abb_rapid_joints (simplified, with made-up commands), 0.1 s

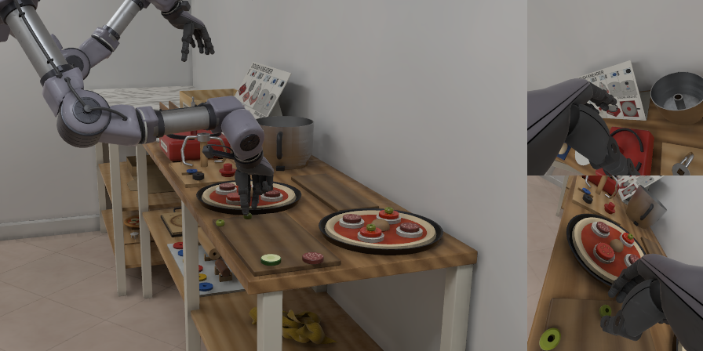R joints 12 31 80 61 -70 -55, 496 -417 41, 0 0 -100, 71 71 0, 29, tips 15 24 125, 22 69 125, 5 69 125, -11 40 66, -27 37 59. L joints 41 -12 97 155 95 -164, 650 113 344, 13 -2 -99, -92 -39 -11, 96, tips 15 12 123, 26 -105 124, 5 -106 125, -16 -106 122, -40 -102 103. Torso joints 577. Base. Camera -282 -1669 512, 53 81 -26, 84 -55 0
T_ROB_R: MoveAbsJ [11.7,31.5,79.5,60.5,-69.8,-55.0], v10, fine, tool0;
T_ROB_R: g_MoveTo 29.3;
T_ROB_R: Set_thumb [15.4,24.5,124.5];
T_ROB_R: Set_index [22.4,68.8,125.4];
T_ROB_R: Set_middle [5.0,68.6,125.1];
T_ROB_R: Set_ring [-11.3,40.1,65.7];
T_ROB_R: Set_little [-27.0,37.4,59.5];
T_ROB_L: MoveAbsJ [40.8,-12.3,97.1,154.9,95.2,-163.5], v10, fine, tool0;
T_ROB_L: g_MoveTo 96.0;
T_ROB_L: Set_thumb [15.0,12.0,123.1];
T_ROB_L: Set_index [25.9,-105.4,124.4];
T_ROB_L: Set_middle [5.0,-106.2,125.3];
T_ROB_L: Set_ring [-16.1,-106.3,121.7];
T_ROB_L: Set_little [-39.7,-102.0,103.2];
Set_torso [577.2];
Set_base [0.0,0.0,0.0];

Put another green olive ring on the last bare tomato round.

T_ROB_R: MoveAbsJ [12.1,30.4,77.0,60.1,-68.7,-57.0], v100, fine, tool0;
T_ROB_R: Set_thumb [15.3,23.8,123.8];
T_ROB_R: Set_index [22.7,68.7,125.4];
T_ROB_R: Set_ring [-11.5,40.0,65.2];
T_ROB_R: Set_little [-27.3,37.3,59.0];
Set_base [0.1,0.0,0.0];
